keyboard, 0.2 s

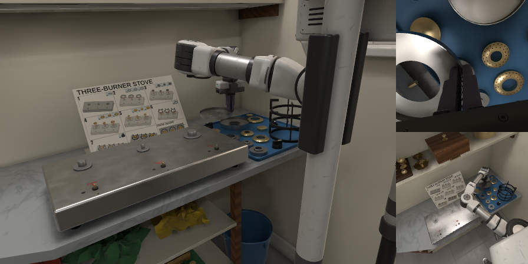R 121 323 1131, -1 100 1, 96 0 29, 4. Base. Camera 1269, -2 35 94, 100 6 0

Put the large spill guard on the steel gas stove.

> a27 r7 s35 q4 x4
